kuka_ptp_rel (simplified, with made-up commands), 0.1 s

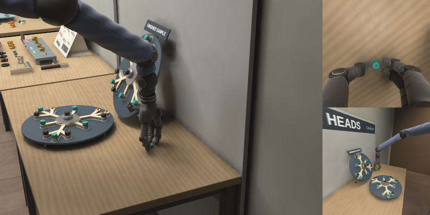R joints 72 75 -106 76 -55 2 78, 614 -805 22, 3 0 -100, 96 27 3, 30, tips 0 -27 176, 15 25 178, -15 25 178. Torso joints 898. Base. Camera -594 -1781 822, 73 56 -39, 60 -80 -2

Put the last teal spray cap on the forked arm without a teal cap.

PTP_REL {A1 -0.02, A2 -0.06, A3 -0.01, A4 -0.12, A5 0.01, A6 0.07, A7 -0.04}
GRIP(30.2)
